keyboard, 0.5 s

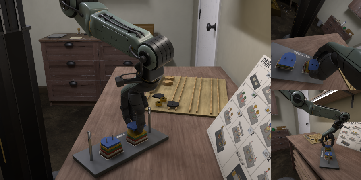R -9 380 727, 6 100 -5, -41 7 91, 43, tips 20 24 149, 31 87 150, 8 85 151, -13 51 67. Base. Camera 452, -1 35 94, 100 2 0

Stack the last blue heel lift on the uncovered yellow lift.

> f12 w1 x15
